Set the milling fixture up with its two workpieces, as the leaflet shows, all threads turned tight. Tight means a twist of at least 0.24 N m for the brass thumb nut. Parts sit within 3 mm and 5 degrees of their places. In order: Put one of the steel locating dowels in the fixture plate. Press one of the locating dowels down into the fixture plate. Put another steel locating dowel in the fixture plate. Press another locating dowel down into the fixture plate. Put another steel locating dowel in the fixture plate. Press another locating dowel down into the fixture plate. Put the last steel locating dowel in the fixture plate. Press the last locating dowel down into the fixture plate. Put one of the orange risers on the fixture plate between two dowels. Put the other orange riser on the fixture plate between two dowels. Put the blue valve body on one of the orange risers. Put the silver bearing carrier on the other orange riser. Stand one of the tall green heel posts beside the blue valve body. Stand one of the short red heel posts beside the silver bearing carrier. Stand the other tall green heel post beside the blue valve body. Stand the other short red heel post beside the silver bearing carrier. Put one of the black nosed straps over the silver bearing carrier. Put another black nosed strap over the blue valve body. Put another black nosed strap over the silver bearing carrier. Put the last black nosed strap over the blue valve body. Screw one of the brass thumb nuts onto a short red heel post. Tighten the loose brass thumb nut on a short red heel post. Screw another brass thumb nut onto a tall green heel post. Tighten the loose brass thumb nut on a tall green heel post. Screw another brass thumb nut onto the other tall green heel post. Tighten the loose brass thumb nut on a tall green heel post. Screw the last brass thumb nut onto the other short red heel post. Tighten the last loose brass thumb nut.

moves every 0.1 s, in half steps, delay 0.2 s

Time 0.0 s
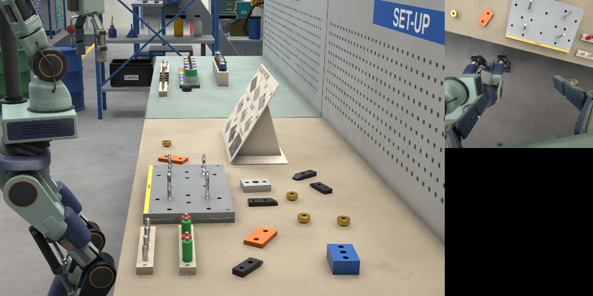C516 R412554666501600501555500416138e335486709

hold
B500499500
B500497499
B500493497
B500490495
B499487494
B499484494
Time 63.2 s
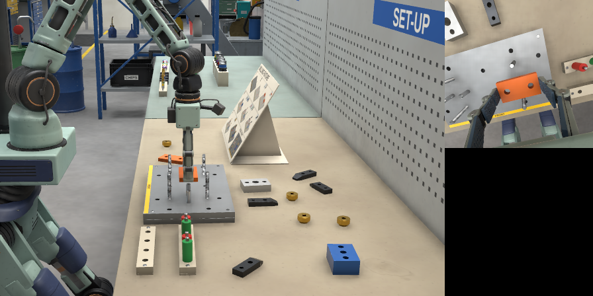C516 R480621628500600501507501400087e422492655

hold
hold
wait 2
R501502502
R502504504
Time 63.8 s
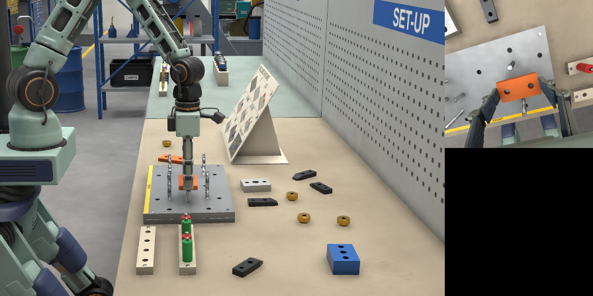C516 R480626628500600501507501400087e425493655

R502508504
R500508500
R499510498
R500510500
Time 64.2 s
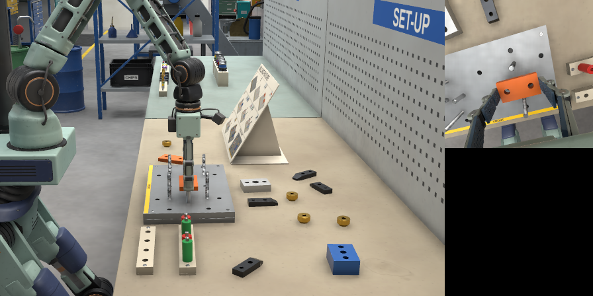C516 R480627629500600501507501400087e425494655

R501510502
R500514500
R500512500
R500508500e505506506
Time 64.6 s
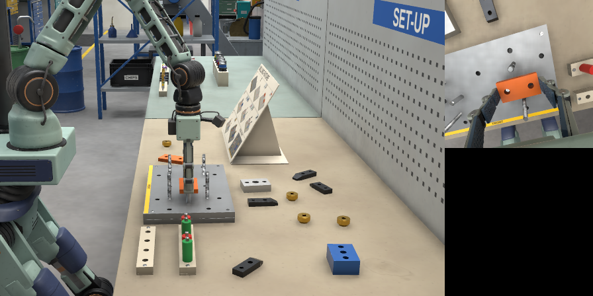C516 R480629628500600501507501400087e427495655

R500508500
R500510500
R500510500
R500508500
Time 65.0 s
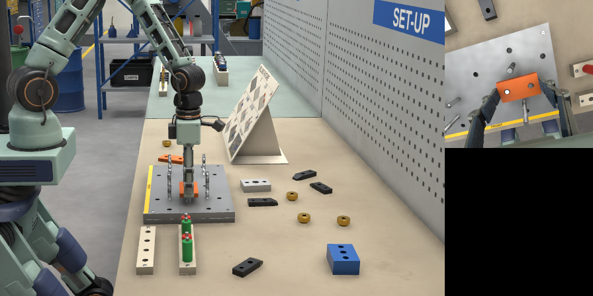C516 R480632628500600501507501400087e429496656

R500508500
R500510500
R500510500
R500508500
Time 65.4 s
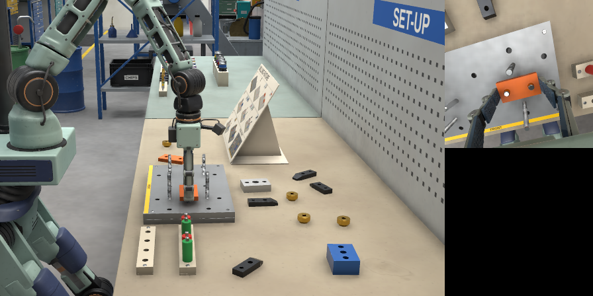C516 R480634628500600501507501400087e430497656

R500508500
R500510500
R500508500
hold
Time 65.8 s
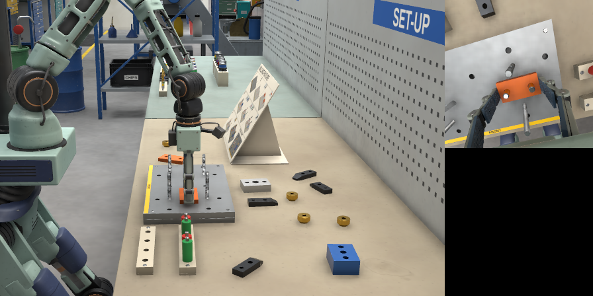C516 R480636628500600501507501400087e432498656

hold
R500500500
hold
hold
hold
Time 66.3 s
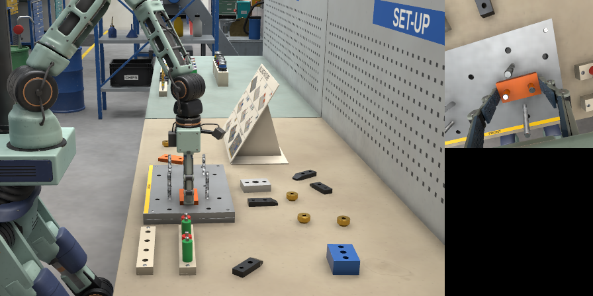C516 R480637628500600501507501400087e432499656

R500500500500500500517
hold
hold
hold
hold
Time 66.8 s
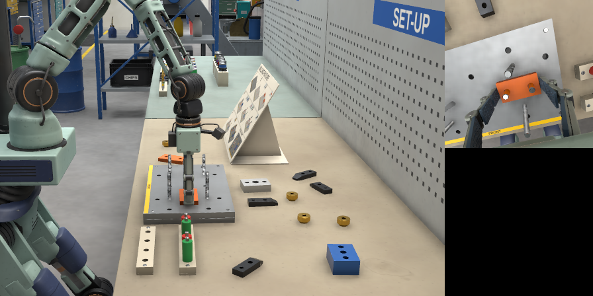C516 R480637628500600501507501400098e432499656

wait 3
R500476500
R500448500
R498424501
R499414503500500500506
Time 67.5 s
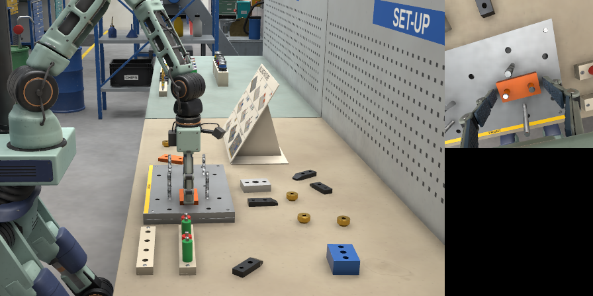C516 R480635628500600501507501400104e431498656

R498422510
R494440521
R492464548500494500500e460486508
R488482575500484500500
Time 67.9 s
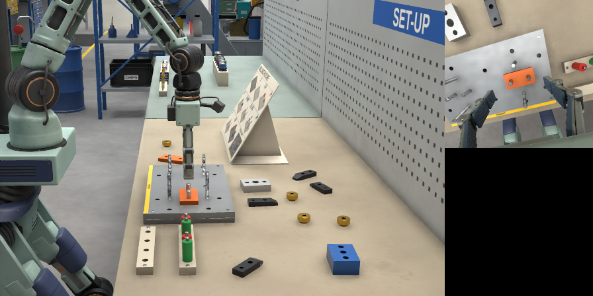C516 R480618629501600501508501400110e418490654

R482494596498476501500
R482500600498470501500
R482504604500466500500
R483506606502466499500
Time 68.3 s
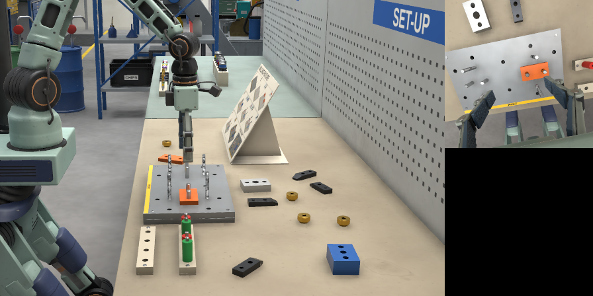C516 R477612644501600501518500402110e409487656

R481506603501466502500
R481506603501466502500e490508534
R484506604502466499500
R481508607502466499500
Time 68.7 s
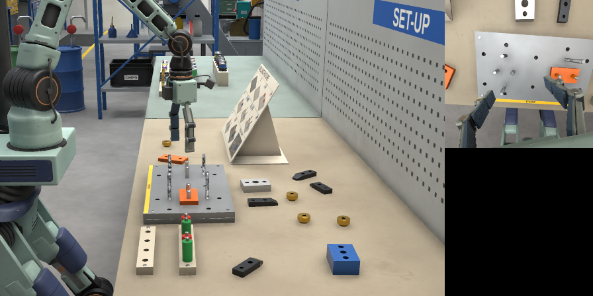C516 R474613665501600500540500408110e406487661

R483512602500466500500
R483520602500466500500
R483530597502468499500
R483542597502466499500e508532554
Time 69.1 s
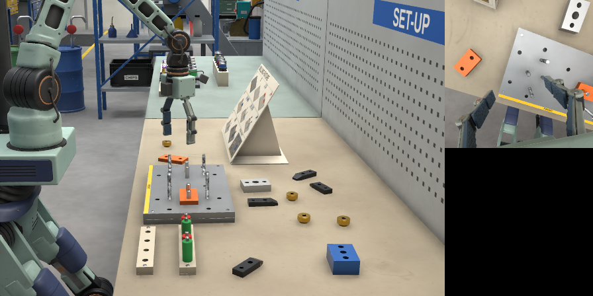C516 R469615691501600500565499424110e404490669

R486548594500466500500e510538557
R485552592500466500500e511542555
R486554589502468499500e512544552
R487552582502474499500e512544548
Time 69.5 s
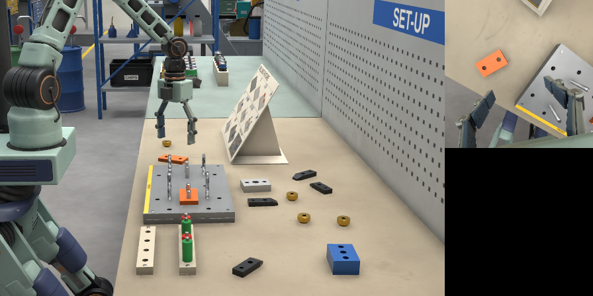C516 R466624712501600499582499443110e406497680

R489548561502484499500e509538538
R494540538e509530527
R498522519503498501500e506516513
hold
